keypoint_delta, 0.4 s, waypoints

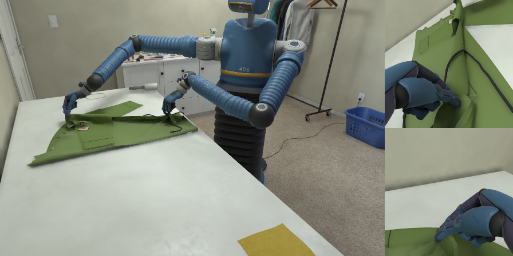R -684 602 1348, -20 79 -59, -95 0 32, 0, tips 14 35 144, 14 51 142, 6 37 65, -10 36 57. L -126 624 1427, -11 98 16, 82 0 57, 0, tips 17 -46 143, 14 -61 142, 6 -37 67, -9 -36 58. Camera 682, 0 45 89, 100 -1 0

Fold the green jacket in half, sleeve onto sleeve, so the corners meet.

R488549524500501501500501501t503525496i504477489m501500501r500501500 L494523514501502496501501496t503464488i508548474m500500499r500500500
